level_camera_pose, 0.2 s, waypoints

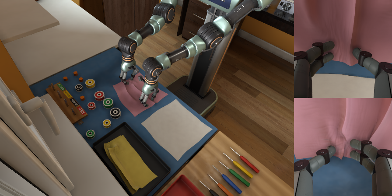R -59 819 805, 1 100 -2, -73 -1 -68, 25, tips 0 -22 146, 12 20 147, -12 20 147. L 56 819 656, 0 100 -1, 73 1 68, 33, tips 0 26 146, 12 -23 147, -12 -25 147. Base. Camera 837, 4 77 63, 100 -5 0
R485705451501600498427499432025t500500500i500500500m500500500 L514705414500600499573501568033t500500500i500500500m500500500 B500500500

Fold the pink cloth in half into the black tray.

R485705452502600498427500432016t500504500i500496500m500497500 L514706414500600500573500568025t500491498i500505499m500505499
